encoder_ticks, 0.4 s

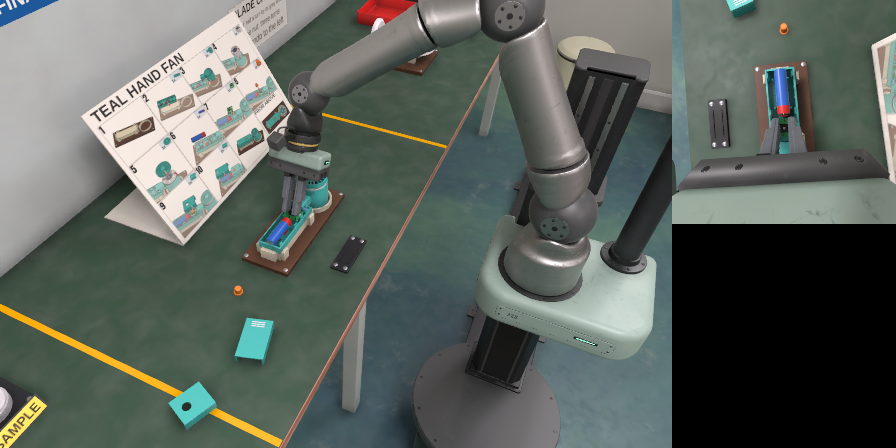R joints 96 22 18 105 21 52 -92, 202 -478 66, 40 0 -92, -1 -100 -1, 11. Torso joints 466. Base. Camera 880 -61 775, -65 -31 -69, -43 90 0
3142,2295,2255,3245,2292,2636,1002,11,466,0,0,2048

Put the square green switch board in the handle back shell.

3142,2298,2255,3247,2293,2631,1000,8,467,0,0,2048
